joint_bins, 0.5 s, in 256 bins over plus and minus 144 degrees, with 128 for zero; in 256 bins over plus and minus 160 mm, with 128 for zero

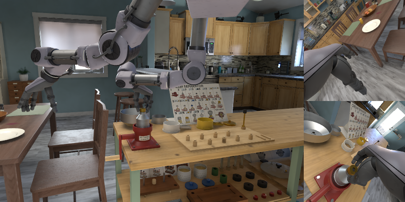R joints -3 -4 93 -35 -110 120, 309 -345 996, 0 0 -100, -58 -81 0, 39, tips 15 19 124, 23 73 125, 5 73 125, -11 40 63, -27 38 57. L joints 34 -19 55 157 54 -167, 641 -27 1046, 0 0 -100, -100 0 0, 96, tips 15 12 123, 26 -105 124, 5 -106 125, -16 -106 122, -40 -102 103. Torso joints 712. Base. Camera 24 682 1241, 22 -96 -19, -97 -23 0

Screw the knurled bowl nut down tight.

117 126 137 122 152 97 101 128 128 128 128 128 128 128 128 128 128 128 129 128 128 129 128 128 128 128 128 128 255 128 128 128 128 128 128 128 128 128 128 128 128 128 128 128 128 128 128 128
